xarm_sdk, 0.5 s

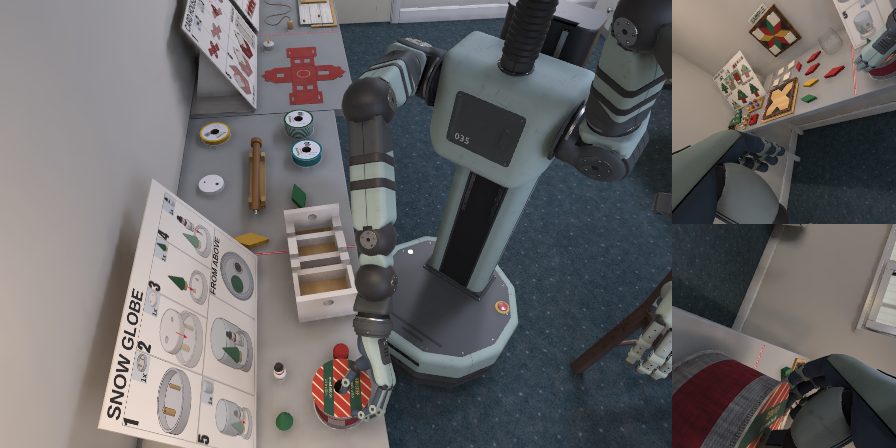R 664 91 68, 76 -17 -63, 17 98 -6, 32, tips 13 18 104, 18 64 105, 3 62 105, -10 58 102. L 420 374 290, 0 0 -100, -100 0 0, 81, tips 13 10 103, 18 -89 104, 3 -89 105, -11 -90 102. Base. Camera 881 226 839, -49 -40 -77, -63 78 0
right.set_servo_cartesian([664.2, 90.7, 68.3, -174.5, 50.5, 174.6])
right.set_gripper_position(342)
right.move_thumb(13.0, 18.0, 104.1)
right.move_index(18.0, 63.7, 104.9)
right.move_middle(3.2, 62.3, 104.9)
right.move_ring(-10.4, 57.6, 102.3)
left.set_servo_cartesian([419.6, 374.5, 289.6, 179.9, -0.1, -90.0])
left.set_gripper_position(850)
left.move_thumb(12.6, 10.3, 103.3)
left.move_index(17.8, -89.0, 104.3)
left.move_middle(3.4, -89.5, 105.3)
left.move_ring(-10.6, -90.1, 102.1)
base.move(0.0, 0.0, 0.0)

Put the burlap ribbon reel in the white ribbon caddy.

right.set_servo_cartesian([651.5, 70.2, 104.9, -189.0, 43.0, 152.8])
right.set_gripper_position(185)
right.move_thumb(13.2, 34.4, 100.7)
right.move_index(17.0, 52.6, 103.9)
right.move_middle(3.4, 57.2, 103.7)
right.move_ring(-10.4, 57.5, 102.3)
left.set_servo_cartesian([419.4, 374.5, 289.8, 179.9, 0.0, -90.0])
base.move(-0.1, -0.1, 0.0)
